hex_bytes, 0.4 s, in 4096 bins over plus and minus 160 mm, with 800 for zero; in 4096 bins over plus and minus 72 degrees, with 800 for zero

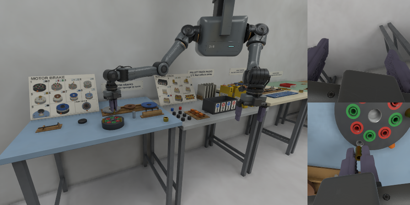R -252 316 849, 1 100 0, -72 1 -69, 11. L 474 295 660, 0 100 0, -100 0 10, 94. Base. Camera 1238, 0 31 95, 100 0 0

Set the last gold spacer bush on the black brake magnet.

7E9815870800800800EF3800800800800800800000800800800
